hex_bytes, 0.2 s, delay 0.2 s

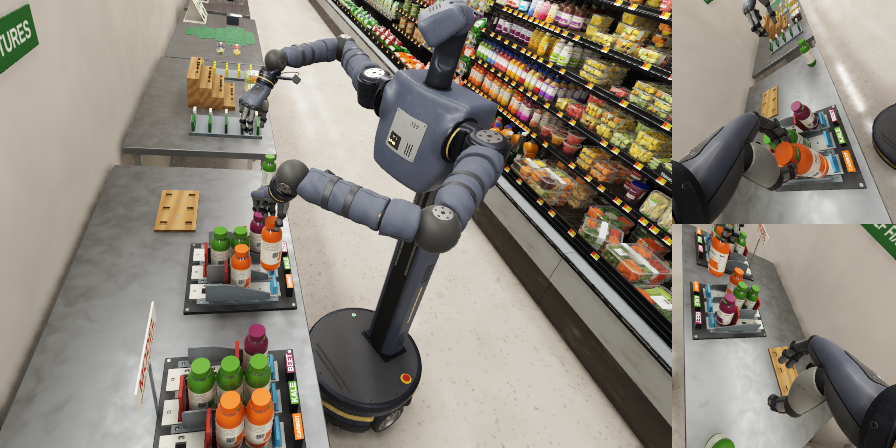R -176 599 1308, 0 100 0, -53 0 -85, 51, tips 15 14 124, 24 79 126, 6 79 126, -10 40 66, -21 39 60. L -59 641 855, 0 100 0, 50 0 -86, 31, tips 15 -24 124, 24 -69 125, 6 -70 125, -10 -43 56, -22 -42 51. Base. Camera 921, 9 59 80, 99 -16 0

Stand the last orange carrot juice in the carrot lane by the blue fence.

8008008008008008007918008008008008008008008008008008008008008008007FE7D78AF801804962D61800800800800800800800800800800800800800800800800800800
